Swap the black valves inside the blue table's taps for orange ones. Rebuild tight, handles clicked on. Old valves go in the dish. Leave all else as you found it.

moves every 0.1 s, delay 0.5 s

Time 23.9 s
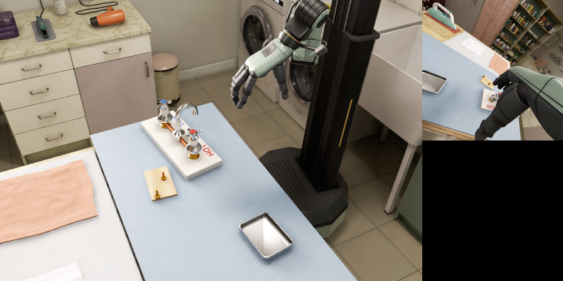C540 R538665493500600500404500472115t519487648i527625649m505626650r484626645e581666567

hold
B500500505
B500500517
B500500532
R502500499 B500500543
R503500499 B500500548
B500500547
B500500539
B500500526
R498500501 B501500511
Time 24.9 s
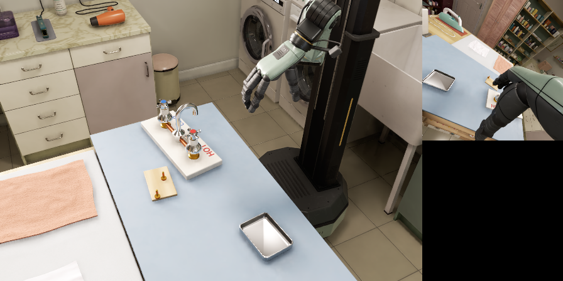C540 R556665485500600500407500462115t519487648i527625649m505626650r484626645e589666564

R497500501 B507500501
B519500499
B532500499
B542500500
B548500500
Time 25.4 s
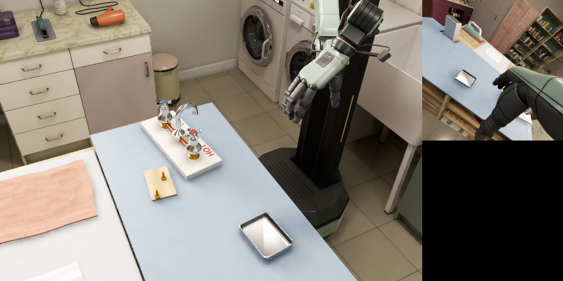C540 R574665480500600500412500453115t519487648i527625649m505626650r484626645e600666561

B551500500
B549500500
B543500500
B534500500
B522500500
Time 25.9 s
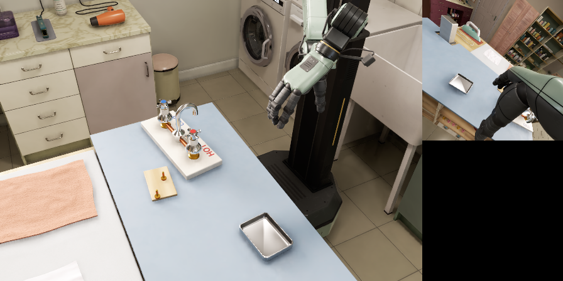C540 R554665470500600500412500453115t519487648i527625649m505626650r484626645e583666552

hold
R504498502
hold
hold
hold
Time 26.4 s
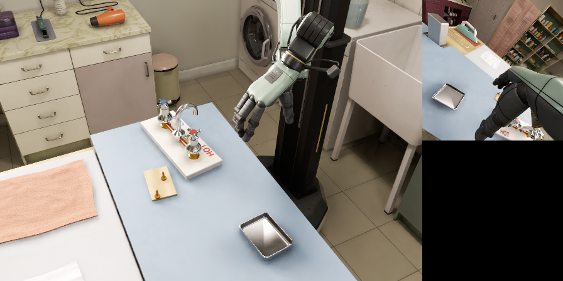C540 R537666461500600500412501453115t519487648i527625649m505626650r484626645e564666542

hold
hold
hold
hold
R500501500
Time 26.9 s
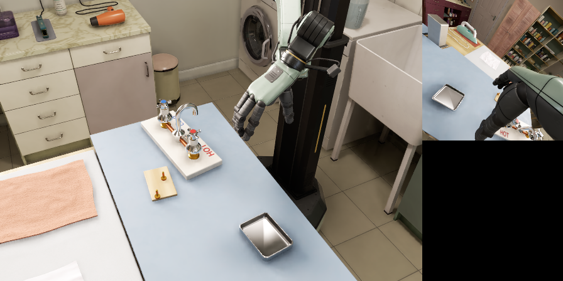C540 R538665461500600500412500453115t519487648i527625649m505626650r484626645e565666542

Re500498503
R499501500e500495505
Re500493507
Re500492508
Re500492508
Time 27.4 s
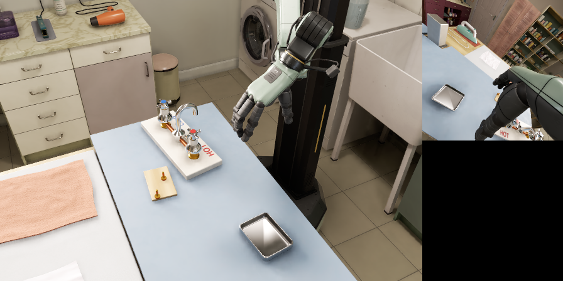C540 R538665461500600500412500453115t519487648i527625649m505626650r484626645e565666542

Re500492507
Re500492507
R500499500e500493505
Re500495504
hold
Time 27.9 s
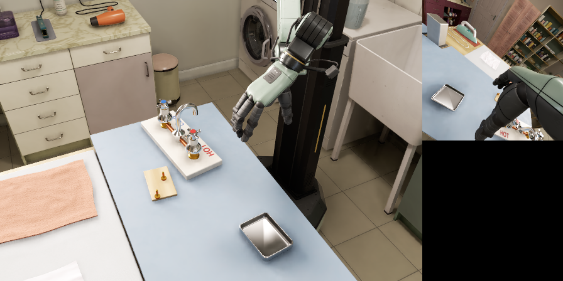C540 R538665461500600500412500453115t519487648i527625649m505626650r484626645e565662546

hold
hold
hold
hold
Ri501500500r500497500
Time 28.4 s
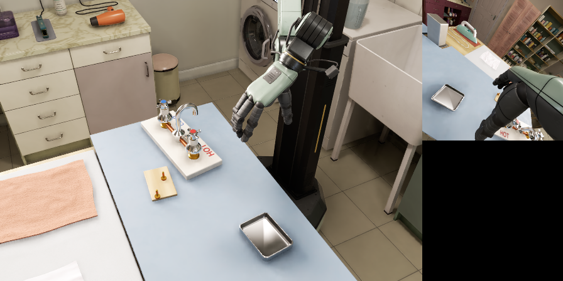C540 R538665461500600500412500453115t519487648i527625649m505626650r484626645e565659548

Ri502500500m501500500r500471500
Ri503500500m502500500r501436480
Rm503500500r502431450
Rr503456442
Rr502485460
hold
Rr500499493
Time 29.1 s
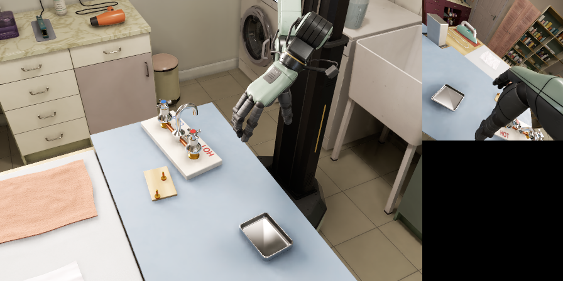C540 R538665461500600500412500453115t519487648i529625649m506626650r484607646e565659548

R499501501500499500500t500502501i500495501m500498500r500501495
R493504506500493500500t500505501i500492501m500494500
R486509513500488500500t500509501i500490500m500491500
R476515522500486500500t500511501i500490500m500490500
R469519528500486500500t500510501i500490500m500490500
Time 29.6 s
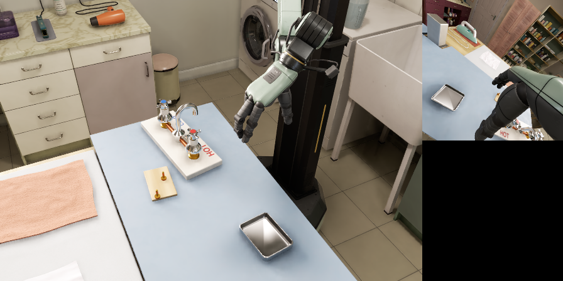C540 R538665461500600500412500453115t519487647i530625649m508626650r487547584e565659548

R467521530500486499500t500506500i500490500m500489500
R467521530500486499500t500504499i500490500m500489500
R467521530500486500500t500502498i500489500m500489500
R467522530500486500500t500506499i500495500m500489500
R467522530500486500500t500508500i500496500m500495500
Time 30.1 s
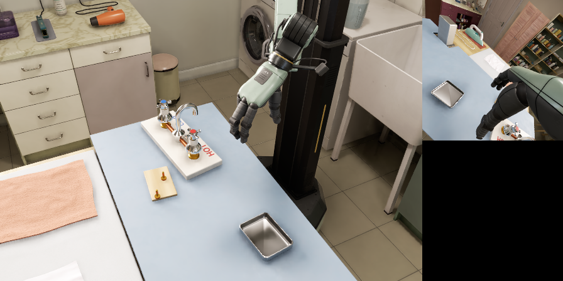C540 R530670468500600500422500438098t520497649i530612650m508615650r487548580e558669558

R467522530500487500500t500510500m500496500
R467522530500487500500t500501500m500499500
R467521529500486500500t500514499i500492499m500491498r500500498
R468520529500486500500t500501500i500499500m500499500r500500499
R470520527500486500500t500503500
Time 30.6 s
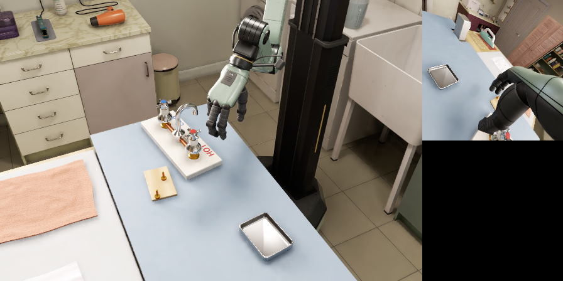C540 R510684486500600500444500417071t520507649i530597650m508597650r487548580e548679577

R477515520500486500500t500499500r500500501
R486509513500488500500
R494504506500493500500
hold
hold
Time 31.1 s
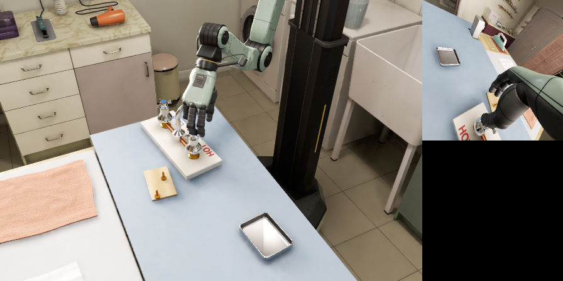C540 R492695502500600500469500405059t520516649i530594650m508594650r487548579e541684590

R500509501t500503500i500498500m500498500
R500517502t500506500i500495500m500495500
R500518501m500495500
R500515500t500504500i500495500m500495500
R500512500t499504500i500495500m500495500
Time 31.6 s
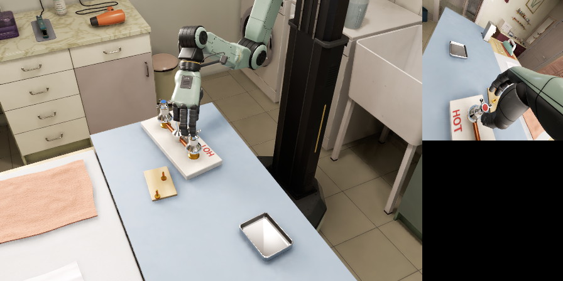C540 R488698506500600499480499402059t520517649i530595650m508595650r487548580e538684592

R500507500i500495500m500495500
R500503500t500504500i500495500m500495500
Rt500504500i500495500m500495500
Rt500504500i500495500m500495500
Rt500504500i500494500m500495500
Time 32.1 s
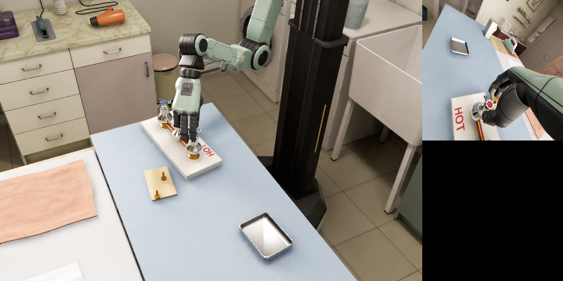C540 R488706506500600500480500402046t520523649i530588650m508588650r487548580e541685595

Rt500504500i500499500m500499500
Rt500501500i500498500m500499500
Rt501515496i499492497m500493497r500500498
Rt503529491i499484495m499485494r500500496
Rt504539486i498479493m499480492
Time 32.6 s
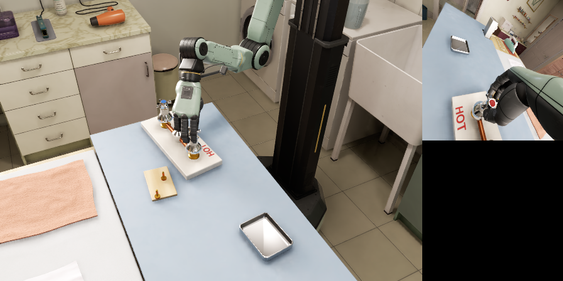C540 R488707506500600499480500402034t519528649i530582650m508582650r487548580e541685595

Rt504537486m499482492r500500496
Rt504538485i498478493m499481492r500500497
Rt504538486r500500497
R500499500500500500500t504537486r500501497
hold
Rr500501497
R500498500
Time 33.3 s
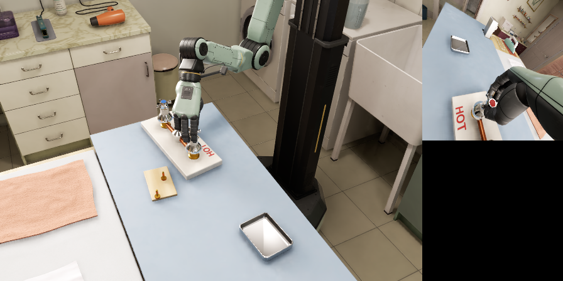C540 R488707506500600500480500402028t520532648i530580650m509579649r487548574e541685595

R500492500r500501497
R500486500
R501489501
Rt505538485i497480493r500501499
R500500500
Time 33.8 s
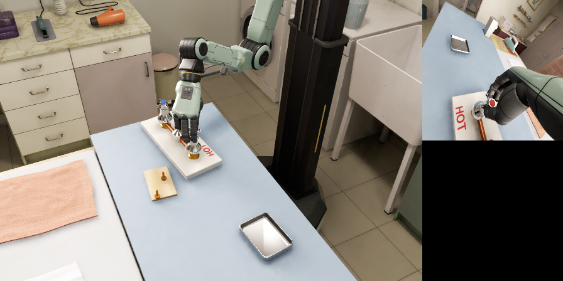C540 R488707506500600500480500402028t520532648i531580650m510578649r487550570e541685595

hold
R500499499t504535487i499482494m497484493
R501495496500502500500t503528491i500485496m498487495
R502491490500505500500t503524493i500487497m498489496
R506494476500508500500t503522494i500489498m499490497
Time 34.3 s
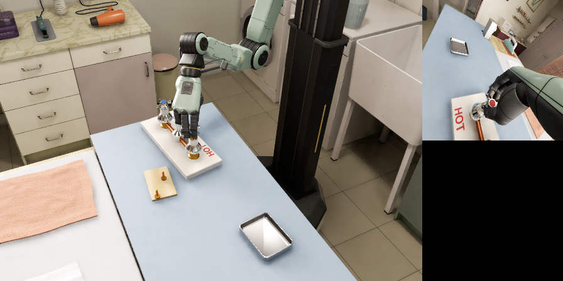C540 R488703506500600500480500402028t519532648i530579650m510578649r487551568e540685594

R509500462500510500500t502520495m498491497
R510507456500511501500t502519495i500490497
R510514456500512501500t502518495m499492497
R509523463500512500500t502517496i500491498
R507531470499511501500i500492498m499493498
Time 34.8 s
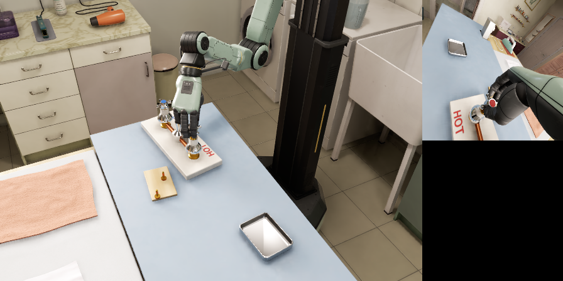C540 R489701503500600500475500403029t520531648i530579650m509579649r487551567e540683590

R505540480499511501500t502516496
R503544489499512501500
R502542495499512501500
R501536499499511500500
R500526501499508500500t501515496
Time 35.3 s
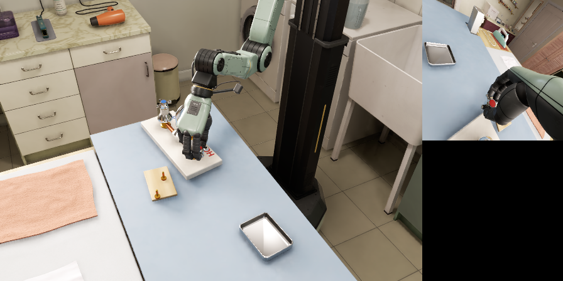C540 R494709481501600501454501411030t520530649i530580650m509579650r487551567e543680580

R499516502499505501500i500492498
R500507501
hold
R500500500
hold
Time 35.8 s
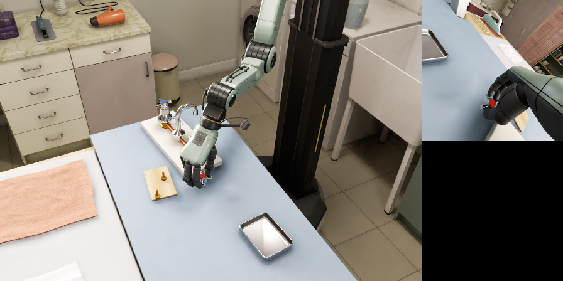C540 R495730476501600501437501423030t520530649i530580650m509579650r487551567e546681580

Rt501512497i500494498m499495498
R500500500t500504499i500498499m500498499
R500501500t500499500i500501500m500501500
hold
Ri500501500m500501500
Rt501500500i500501500m500501500
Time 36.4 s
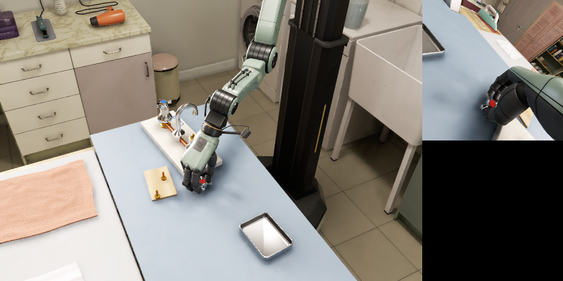C540 R495733476500600500435500424030t520530648i530579650m508579650r487551567e547681580

Rt500498500i500503500m500503500
Rt500493500i500508500m500509500r500499503
R500498500t500493500i500509500m500509500r500498507
R500491500t500496500i500505500r500497508
R500482501t500499500r500498508
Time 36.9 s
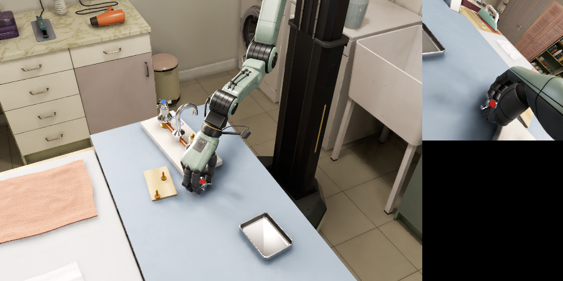C540 R495734476500600500435500424034t519528649i530582650m509581650r487551567e547681580

R499469505500499500500t500501500m499500500
R498460510501498500500r500500503
R496460520501497500500
R493465530500497499500r500500501
R492471537500497499500
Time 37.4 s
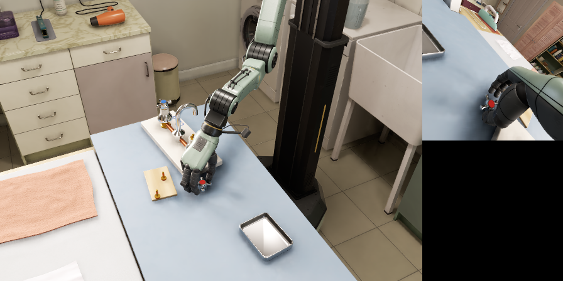C540 R495729476500600499435499424050t519521649i530590650m509590650r487548576e547681580

R491476541501497500500
R491480542501497500500
R492484540501497499500
R494493531501497499500
R495500520501497500500
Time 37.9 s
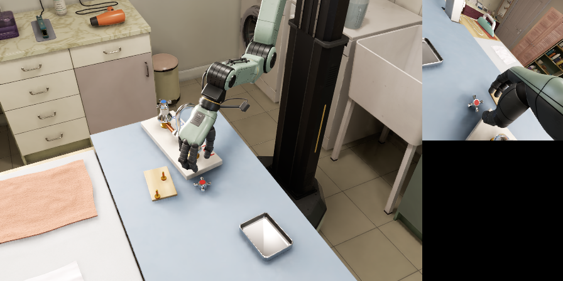C540 R493711486500600499438499422048t520522649i530590650m508590650r487548579e546683586

R497502509501498500500
R499500503
hold
R500500500
R500502500t500502500i501498500m500498500
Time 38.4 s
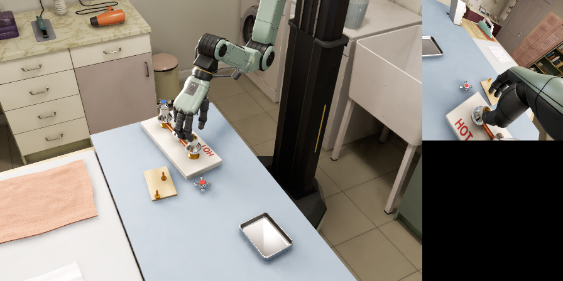C540 R489703506500600499443499418048t520522649i530590650m508590650r487548579e546687596

R500510500t500505500i501495500m500495500
R500518500i500495500m500495500
R500519500t500504500i500495500m500495500
R500516500t500504500i500495500m500495500
R500512500t500504500i500495500m500495500
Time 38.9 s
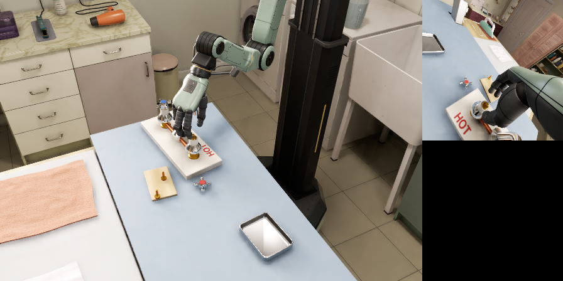C540 R488703508500600500444500417048t520522649i530590650m508590650r487548579e546687596

R500508500t500504500i500495500m500495500
R500504500t500504500i500495500m500495500
Rt500504500i500495500m500495500
Rt500504500i500495500m500495500
Rt500505500i500494500m500498500
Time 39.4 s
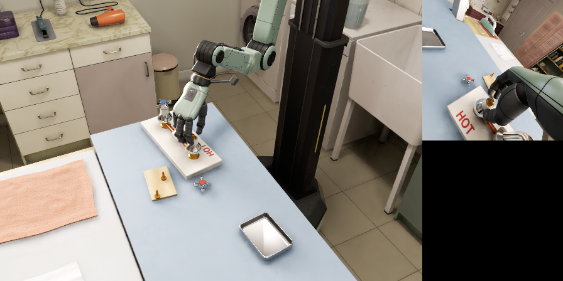C540 R488712507500600500444500417034t520529649i531582650m508582650r487548579e548688599

Rt500503499i500498499m500498499
Rt500508498i499496499m500496498r500501498
Rt501511497i499496498m500494497r500500496
hold
Rt501511497i499494498m500494498r500500497
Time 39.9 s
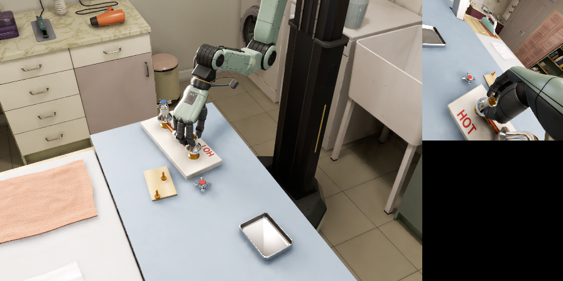C540 R488713507500600500444500417023t520533649i531575650m508576651r487548579e549688599

R500498500r500500497
R500492500r500500497
R500484500r500501497
R500478500r500501497
R501477499500499500500
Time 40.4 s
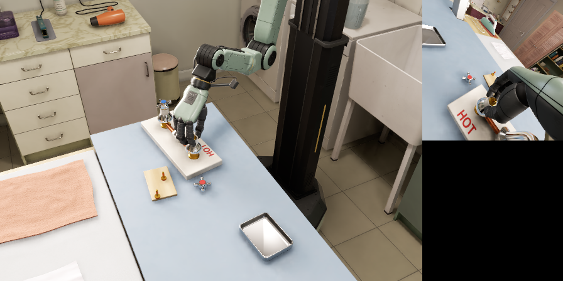C540 R488713507500600500444500417021t520535648i531574650m508575650r487548576e549688599

R511484490501495500500r500501497
R522493481501491499500
R530504473500489499500
R534512469500488500500r500502498
R535520470500488500500t501511498m500493498
